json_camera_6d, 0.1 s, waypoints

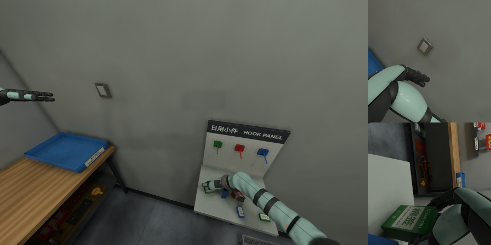R 149 354 688, -6 43 90, -99 7 -10, 55, tips 13 6 105, 18 73 106, 3 74 105. L -375 -68 323, 85 -5 53, 53 20 -82, 81, tips 13 10 103, 18 -89 104, 3 -89 105. Base. Camera 751, 0 -82 -57
{"right": {"position": [0.149, 0.354, 0.688], "rotation": [0.108, 0.900, -0.422, -0.992, 0.071, -0.102], "gripper": 0.055, "thumb": [0.013, 0.006, 0.105], "index": [0.018, 0.073, 0.106], "middle": [0.003, 0.074, 0.105]}, "left": {"position": [-0.375, -0.068, 0.323], "rotation": [0.060, -0.979, -0.197, 0.530, 0.198, -0.825], "gripper": 0.081, "thumb": [0.013, 0.010, 0.103], "index": [0.018, -0.089, 0.104], "middle": [0.003, -0.089, 0.105]}, "base": [0.000, 0.000, 0.000]}

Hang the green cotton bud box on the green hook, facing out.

{"right": {"position": [0.149, 0.353, 0.688], "rotation": [0.106, 0.901, -0.420, -0.993, 0.071, -0.100], "gripper": 0.053, "thumb": [0.013, 0.010, 0.105], "index": [0.018, 0.073, 0.106], "middle": [0.003, 0.074, 0.105]}, "left": {"position": [-0.375, -0.068, 0.323], "rotation": [0.061, -0.978, -0.200, 0.532, 0.202, -0.823], "gripper": 0.081, "thumb": [0.013, 0.010, 0.103], "index": [0.018, -0.089, 0.104], "middle": [0.003, -0.089, 0.105]}, "base": [0.000, 0.000, 0.000]}
